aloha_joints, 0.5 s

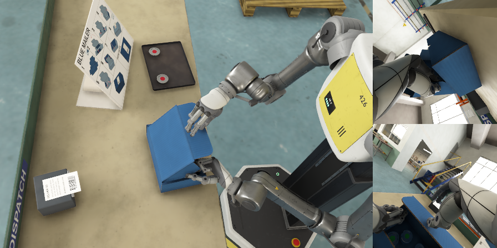R joints 10 13 -29 138 11 -70 9, 532 -49 242, 42 31 -85, 69 50 52, 53, tips 13 17 134, 26 86 135, 7 85 135, -11 43 71. L joints -8 12 -37 111 3 -8 -85, 553 48 111, 100 0 -3, 0 100 -4, 0, tips 17 -40 134, 26 -52 135, 6 -54 134, -11 -47 60. Torso joints 801. Base. Camera 725 492 1141, -15 -52 -84, -99 10 11
[-0.133, 0.214, -0.648, 1.943, 0.060, -0.133, -1.488, 0.00, 0.017, -0.040, 0.134, 0.026, -0.052, 0.135, 0.006, -0.054, 0.134, -0.011, -0.047, 0.060, 0.182, 0.219, -0.508, 2.411, 0.195, -1.230, 0.163, 0.51, 0.013, 0.017, 0.134, 0.026, 0.086, 0.135, 0.007, 0.085, 0.135, -0.011, 0.043, 0.071, 0.801, 0.000, 0.000, 0.000]

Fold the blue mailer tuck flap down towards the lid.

[-0.129, 0.220, -0.649, 1.942, 0.067, -0.145, -1.481, 0.00, 0.010, -0.076, 0.117, 0.019, -0.032, 0.125, 0.006, -0.048, 0.131, -0.011, -0.047, 0.061, 0.141, 0.220, -0.521, 2.392, 0.181, -1.176, 0.142, 0.52, 0.013, 0.015, 0.135, 0.026, 0.086, 0.135, 0.007, 0.086, 0.135, -0.011, 0.044, 0.070, 0.801, 0.000, 0.000, 0.000]
